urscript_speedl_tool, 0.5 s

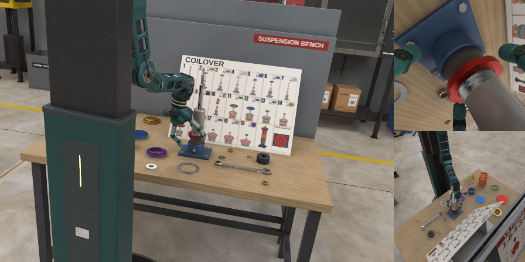R 33 613 1457, 46 87 19, 81 -50 31, 100, tips 0 -58 153, 51 29 153, -51 29 153. Base. Camera 692, 3 37 93, 100 -9 0

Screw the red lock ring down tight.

speedl(in_tool([-0.029, 0.007, 0.005, 0.00, 0.62, -1.09]), a=5)
rq_move(124)
set_thumb([0.000, 0.023, 0.000])
set_index([-0.024, -0.015, 0.000])
set_middle([0.023, -0.014, 0.001])
set_base([0.000, 0.000, 0.000])
